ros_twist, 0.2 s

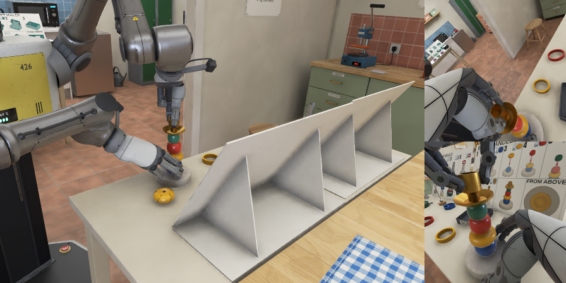R 557 129 42, 1 65 -76, 100 1 3, 77, tips 11 4 134, 26 98 136, 7 98 135, -11 44 71. L 570 155 179, -1 1 -100, 69 -73 -1, 20, tips 15 -29 134, 26 -66 135, 6 -66 135, -11 -44 69. Base. Camera 1055 -494 473, -45 80 -40, 86 51 5

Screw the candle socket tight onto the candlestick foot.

right_twist: {linear: {x: 0.000, y: 0.000, z: 0.000}, angular: {x: 0.00, y: 0.00, z: 0.00}}
right_gripper: {position: 0.080}
right_thumb: {thumb_x: 0.000, thumb_y: 0.000, thumb_z: 0.000}
right_index: {index_x: 0.000, index_y: 0.000, index_z: 0.000}
right_middle: {middle_x: 0.000, middle_y: 0.000, middle_z: 0.000}
right_ring: {ring_x: 0.000, ring_y: 0.000, ring_z: 0.000}
left_twist: {linear: {x: 0.002, y: 0.006, z: -0.002}, angular: {x: -0.01, y: -0.01, z: -1.82}}
left_gripper: {position: 0.005}
left_thumb: {thumb_x: 0.002, thumb_y: -0.005, thumb_z: -0.003}
left_index: {index_x: 0.000, index_y: 0.008, index_z: -0.002}
left_middle: {middle_x: 0.001, middle_y: 0.006, middle_z: -0.002}
left_ring: {ring_x: 0.000, ring_y: 0.000, ring_z: -0.013}
cmd_vel: {linear: {x: 0.000, y: 0.000}, angular: {z: 0.00}}
